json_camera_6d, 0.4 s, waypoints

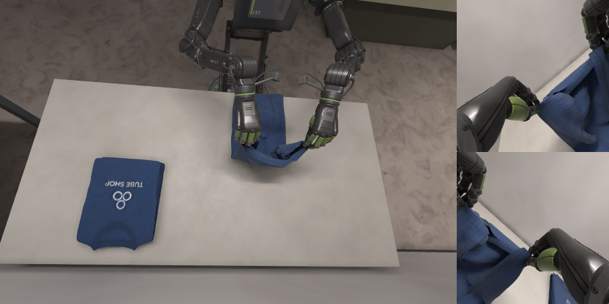R 71 -42 703, -3 61 79, 21 78 -60, 0, tips 14 38 126, 22 53 126, 3 53 127, -13 47 122, -28 49 109. L 269 -33 724, -15 60 79, 14 -78 62, 0, tips 14 -39 125, 21 -53 126, 4 -53 126, -13 -47 122, -27 -49 110. Base. Camera 1740, 10 -31 -95
{"right": {"position": [0.071, -0.042, 0.703], "rotation": [0.978, -0.142, 0.152, 0.206, 0.776, -0.596], "gripper": 0.000, "thumb": [0.014, 0.038, 0.126], "index": [0.022, 0.053, 0.126], "middle": [0.003, 0.053, 0.127], "ring": [-0.013, 0.047, 0.122], "little": [-0.028, 0.049, 0.109]}, "left": {"position": [0.269, -0.033, 0.724], "rotation": [-0.979, -0.200, -0.035, 0.136, -0.775, 0.617], "gripper": 0.000, "thumb": [0.014, -0.039, 0.125], "index": [0.021, -0.053, 0.126], "middle": [0.004, -0.053, 0.126], "ring": [-0.013, -0.047, 0.122], "little": [-0.027, -0.049, 0.110]}, "base": [0.000, 0.000, 0.000]}

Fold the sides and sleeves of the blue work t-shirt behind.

{"right": {"position": [0.071, -0.018, 0.695], "rotation": [0.978, -0.142, 0.152, 0.205, 0.775, -0.598], "gripper": 0.000, "thumb": [0.016, 0.059, 0.118], "index": [0.020, 0.042, 0.122], "middle": [0.004, 0.044, 0.123], "ring": [-0.013, 0.047, 0.122], "little": [-0.028, 0.050, 0.109]}, "left": {"position": [0.269, -0.008, 0.717], "rotation": [-0.979, -0.200, -0.035, 0.135, -0.773, 0.619], "gripper": 0.000, "thumb": [0.017, -0.056, 0.118], "index": [0.020, -0.043, 0.122], "middle": [0.004, -0.048, 0.123], "ring": [-0.013, -0.047, 0.122], "little": [-0.027, -0.049, 0.109]}, "base": [-0.025, 0.000, -0.001]}
